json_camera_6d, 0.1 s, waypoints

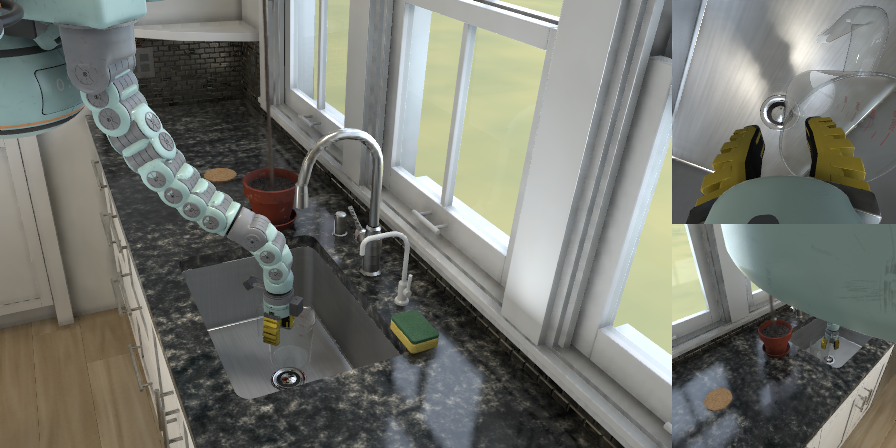R -134 253 1493, -3 87 49, 40 -44 81, 46. Camera 1074, 4 -88 -48
{"arm": {"position": [-0.134, 0.253, 1.493], "rotation": [-0.917, -0.223, 0.329, 0.396, -0.440, 0.806], "gripper": 0.046}}

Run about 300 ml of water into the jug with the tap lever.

{"arm": {"position": [-0.134, 0.234, 1.484], "rotation": [-0.917, -0.224, 0.329, 0.396, -0.440, 0.806], "gripper": 0.044}}
